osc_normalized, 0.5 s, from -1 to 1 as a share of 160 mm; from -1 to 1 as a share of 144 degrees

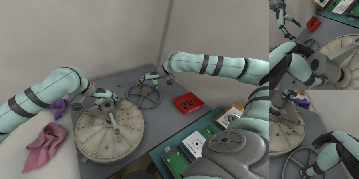R 431 -325 192, 0 0 -100, 82 58 0, 59, tips 13 3 105, 20 75 105, 6 75 105. L 422 -98 181, -1 0 -100, 2 100 0, 52, tips 13 -6 104, 20 -71 106, 6 -71 105. Base. Head -30 38. Camera 116 -45 561, 62 -39 -68, -49 -87 4

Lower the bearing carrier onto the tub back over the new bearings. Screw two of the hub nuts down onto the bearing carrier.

[0.000, 0.000, 0.000, 0.000, 0.000, 0.000, -0.48, 0.000, 0.000, 0.000, 0.000, 0.000, 0.000, 0.000, 0.000, 0.000, 0.000, -0.004, -0.175, 0.000, 0.000, 0.000, 0.07, 0.000, 0.000, 0.000, 0.000, 0.000, 0.000, 0.000, 0.000, 0.000, 0.000, 0.000, 0.000, 0.000, 0.000]
